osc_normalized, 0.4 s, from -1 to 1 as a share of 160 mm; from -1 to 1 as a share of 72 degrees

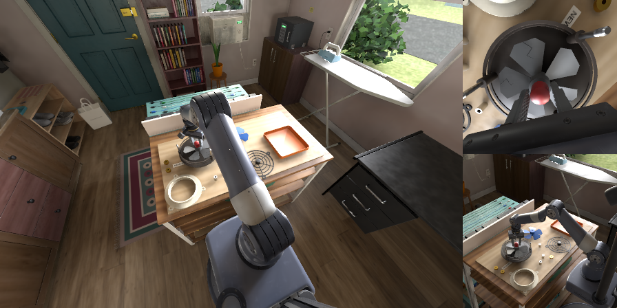R 644 86 124, 0 0 -100, 61 79 0, 41. Base. Head -22 52. Camera 12 126 796, 57 -23 -79, -37 -93 0

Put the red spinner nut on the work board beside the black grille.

[0.001, -0.001, -0.003, -0.001, 0.000, -0.565, 0.26, 0.000, 0.000, 0.000, 0.000, 0.000]
